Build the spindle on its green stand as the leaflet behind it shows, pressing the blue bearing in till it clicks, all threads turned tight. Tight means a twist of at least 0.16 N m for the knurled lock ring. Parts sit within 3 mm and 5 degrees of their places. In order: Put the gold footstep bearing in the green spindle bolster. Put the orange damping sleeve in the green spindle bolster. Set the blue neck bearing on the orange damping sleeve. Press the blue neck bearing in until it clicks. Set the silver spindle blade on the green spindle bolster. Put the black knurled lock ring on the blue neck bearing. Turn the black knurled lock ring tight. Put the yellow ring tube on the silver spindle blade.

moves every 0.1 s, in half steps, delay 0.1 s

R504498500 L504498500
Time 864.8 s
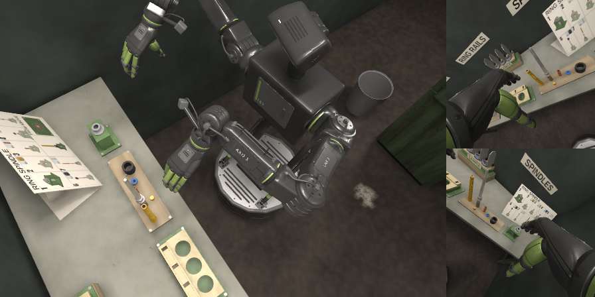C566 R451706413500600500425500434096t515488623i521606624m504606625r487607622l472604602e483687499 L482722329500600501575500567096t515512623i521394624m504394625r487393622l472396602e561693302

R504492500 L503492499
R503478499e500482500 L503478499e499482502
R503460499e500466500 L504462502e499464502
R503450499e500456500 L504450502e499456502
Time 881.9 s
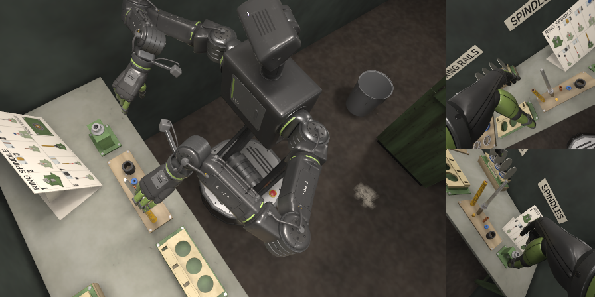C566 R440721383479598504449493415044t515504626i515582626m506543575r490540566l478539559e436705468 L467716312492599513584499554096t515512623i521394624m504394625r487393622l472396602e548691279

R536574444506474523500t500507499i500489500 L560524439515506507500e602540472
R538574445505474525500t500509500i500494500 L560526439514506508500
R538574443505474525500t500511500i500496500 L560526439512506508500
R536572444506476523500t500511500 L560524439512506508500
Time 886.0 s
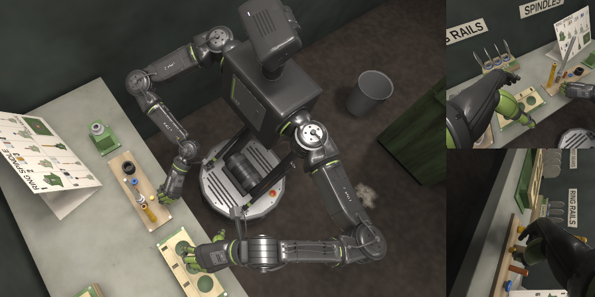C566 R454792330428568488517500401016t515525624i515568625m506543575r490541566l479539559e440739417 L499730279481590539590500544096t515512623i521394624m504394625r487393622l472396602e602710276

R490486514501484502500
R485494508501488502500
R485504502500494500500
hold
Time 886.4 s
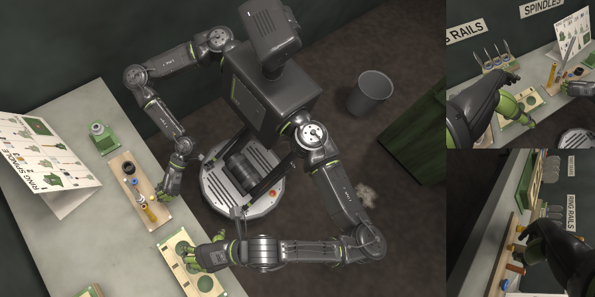C566 R452790331428567483524501403016t515525624i515568625m506543575r490541566l479539559e437737421 L499730279481590539590500544096t515512623i521394624m504394625r487393622l472396602e602710276

R498502501
hold
hold
hold
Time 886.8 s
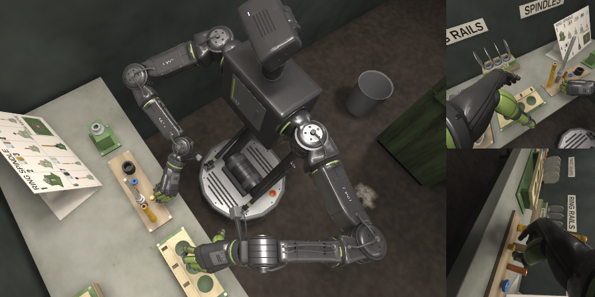C566 R451791331428568482525501403016t515525624i515568625m506543575r490541566l479539559e437737422 L499730279481590539590500544096t515512623i521394624m504394625r487393622l472396602e602710276

R492504500e499494496
R484512497
R484514497
R486514498
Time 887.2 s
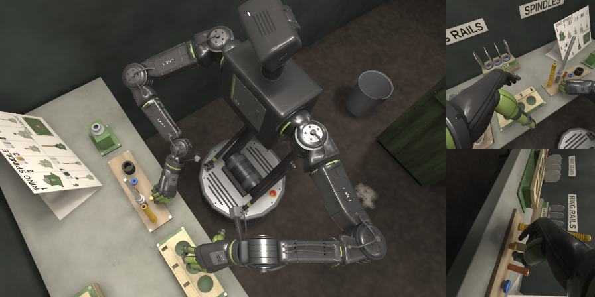C566 R449793330428567482525501403016t515525624i515568625m506543575r490541566l479539559e437736422 L499730279481590539590500544096t515512623i521394624m504394625r487393622l472396602e602710276

R488512498
R488508498
R494504500
R498500501500500500500
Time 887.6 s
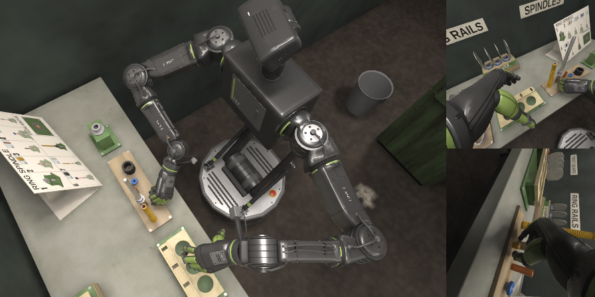C566 R446796329428568482525501403016t515525624i515568625m506543575r490541566l479539559e437737422 L499730279481590539590500544096t515512623i521394624m504394625r487393622l472396602e602710276

hold
Rt500506500i500496500
hold
Rt500506500i500496500
Rt500505500i500496500
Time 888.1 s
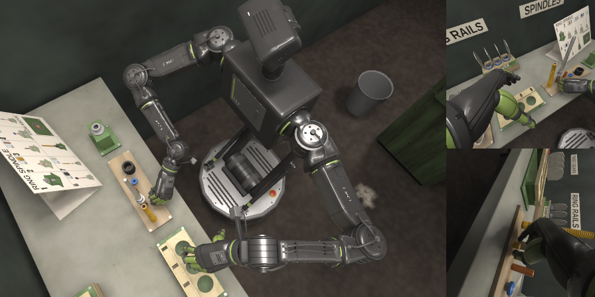C566 R446796329428568482525501403011t515529625i515566625m506543575r490541566l479539559e437737422 L499730279481590539590500544096t515512623i521394624m504394625r487393622l472396602e602710276

Rt500505500i500496500
Rt500505500i500495500
Rt500501500i500499500
Rt501505498i501495498m500500499r500500499
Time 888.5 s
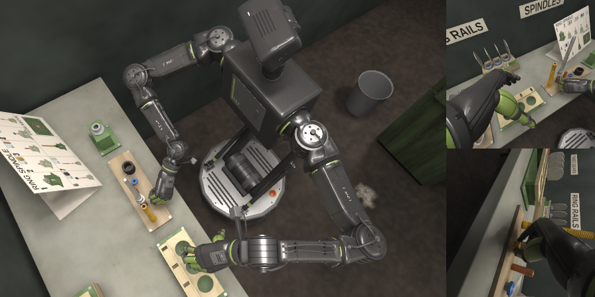C566 R446796329428568482525501403004t515533625i515562626m506543575r490541566l479539559e437737422 L499730279481590539590500544096t515512623i521394624m504394625r487393622l472396602e602710276

Rt501510496i502490496m500500497r500500497l500500498
Rt501513496i502488496l501500497
R501492504t501512496m500500497r500500497
R506468508m500500497r500500497l501501497
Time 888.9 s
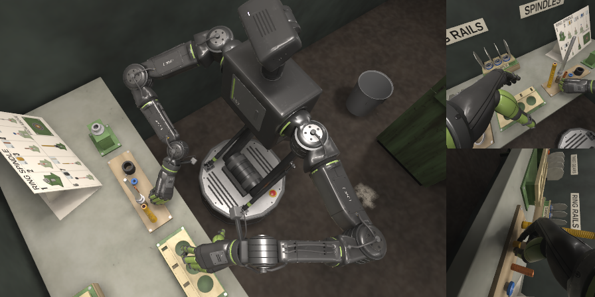C566 R446796329428568482525501403003t515534624i516561625m507544572r490541563l479539557e437737422 L499730279481590539590500544096t515512623i521394624m504394625r487393622l472396602e602710276

R510442516500502500500m500500497
R497434530500508500500m500500497r500500497l500500498
R476436545500516500500m500500497l500500498e483460528
R457438558500522500500m500500497r499500497l500500498e484460539
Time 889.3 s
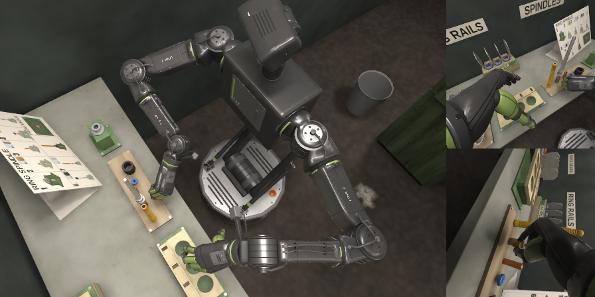C566 R447788331428568483524501403002t515535624i516561625m507544569r491540561l479540555e435733425 L499730279481590539590500544096t515512623i521394624m504394625r487393622l472396602e602710276

R447438565500526500500e485462550
R441440570500528500500m500500497r500501498l500501498e488462553
R441438572500530500500
R441438570500530500500
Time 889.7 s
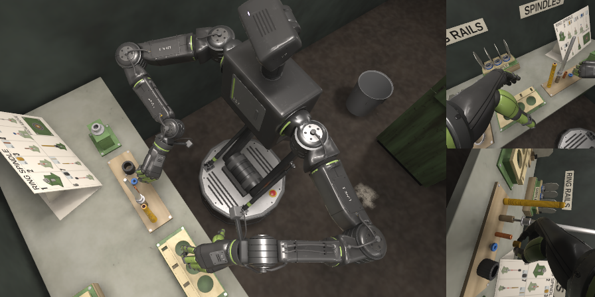C566 R436773346426568497504501400002t515535624i516561625m507544565r490540557l479540552e432724436 L499730279481590539590500544096t515512623i521394624m504394625r487393622l472396602e602710276

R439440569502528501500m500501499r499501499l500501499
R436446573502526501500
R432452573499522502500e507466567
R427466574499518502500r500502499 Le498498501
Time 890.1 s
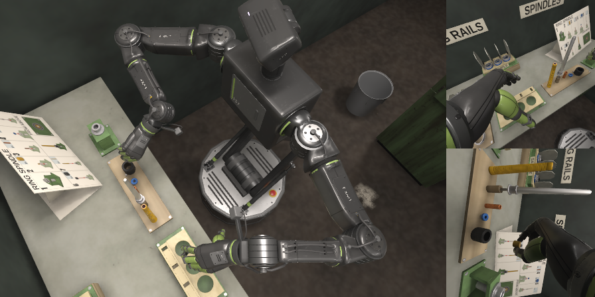C566 R423760363428568513483501401003t515535624i516561625m507545563r490542556l478541551e432717449 L499730279481590539590500544096t515512623i521394624m504394625r487393622l472396602e602710276

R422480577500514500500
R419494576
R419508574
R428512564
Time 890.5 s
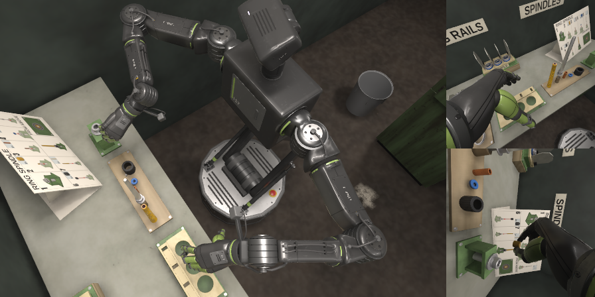C566 R406756379429568520473501404003t515535624i516561625m507545563r490543555l478542550e436713467 L499730279481590539590500544096t515512623i521394624m504394625r487393622l472396602e602710276

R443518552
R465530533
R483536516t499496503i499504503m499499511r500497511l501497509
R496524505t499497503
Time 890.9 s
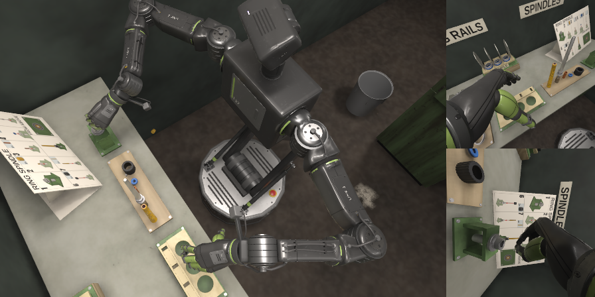C566 R394759390429568520473500404000t516542622i517554623m507545563r490543555l478542550e441714478 L499730279481590539590500544096t515512623i521394624m504394625r487393622l472396602e602710276

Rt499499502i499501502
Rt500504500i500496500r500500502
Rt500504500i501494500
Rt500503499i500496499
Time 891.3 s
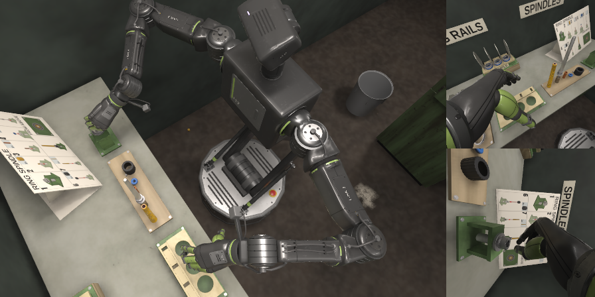C566 R393764391429568520474501404000t515540625i516557626m506544574r490540566l479539559e441715478 L498730279481590539590500544096t515512623i521394624m504394625r487393622l472396602e602710276

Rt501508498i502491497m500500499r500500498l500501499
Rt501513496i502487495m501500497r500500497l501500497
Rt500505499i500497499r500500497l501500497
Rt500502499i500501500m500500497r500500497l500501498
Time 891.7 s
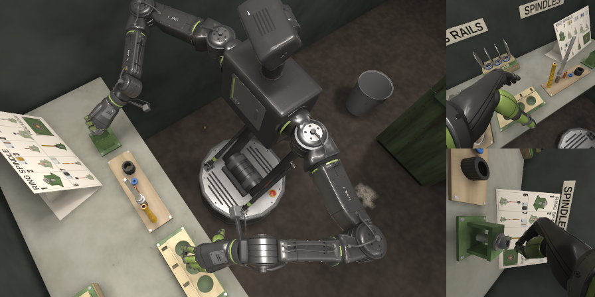C566 R393763391429568520474500404000t515540625i517550625m506544573r490540564l479539558e441715478 L499730279481590539590500544096t515512623i521394624m504394625r487393622l472396602e602710276

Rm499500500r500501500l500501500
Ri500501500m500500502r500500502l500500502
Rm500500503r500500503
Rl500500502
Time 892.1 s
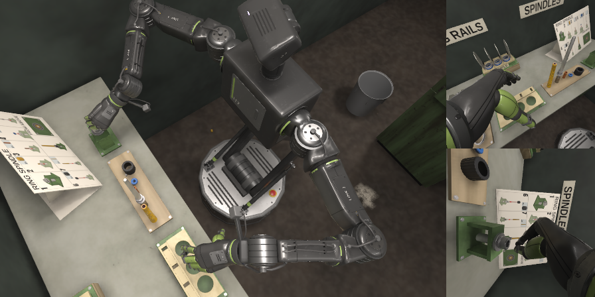C566 R393763391429568520474500404000t514539625i517550625m506544571r490541563l479540557e441715478 L499730279481590539590500544096t515512623i521394624m504394625r487393622l472396602e602710276

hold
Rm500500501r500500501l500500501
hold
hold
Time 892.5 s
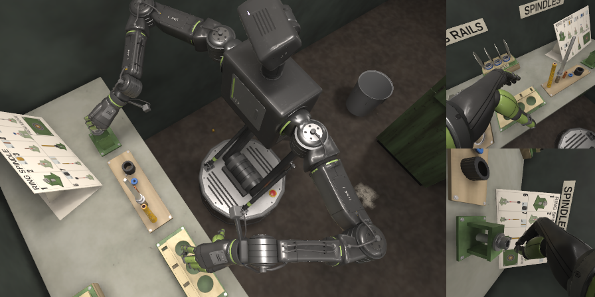C566 R393763391429568520474500404000t514539625i517550625m506544574r490541565l479539559e441715478 L499730279481590539590500544096t515512623i521394624m504394625r487393622l472396602e602710276

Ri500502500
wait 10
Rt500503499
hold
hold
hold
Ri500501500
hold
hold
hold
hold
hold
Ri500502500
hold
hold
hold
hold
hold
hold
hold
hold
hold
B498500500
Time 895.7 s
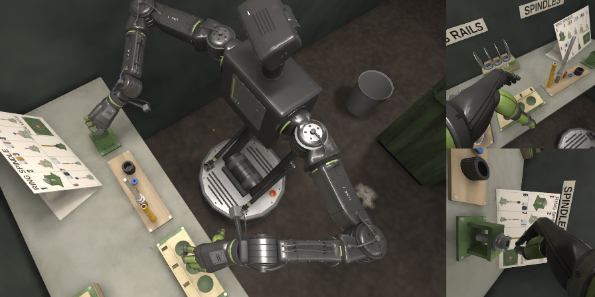C566 R393763391429568520474500404000t514539625i517551625m506544574r490541566l479539559e441715478 L499730279481590539590500544096t515512623i521394624m504394625r487393622l472396602e602710276

B491499500
B480499500
B468498500
B457497501
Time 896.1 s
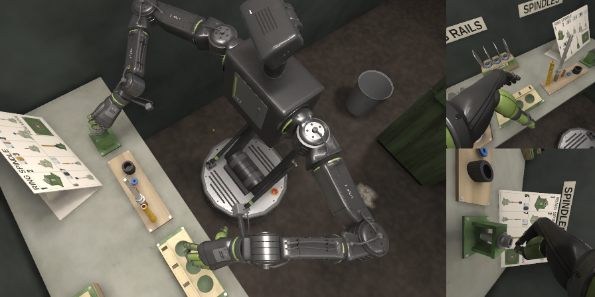C566 R397764394429568520474501404000t514539625i517551625m506544574r490541566l479539559e444715481 L502731282481590540590500544096t515512623i521394624m504394625r487393622l472396602e605710279

B449496501
B442496501
B438496500
B436496500
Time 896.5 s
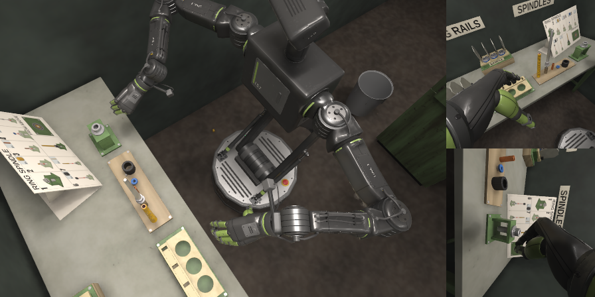C566 R416763410429568520474500403000t514539625i517551625m506544574r490541566l479539559e461715495 L522730298480590539590500544096t515512623i521394624m504394625r487393622l472396602e623710293

B437496500
B439496501
B444496501
B451496501
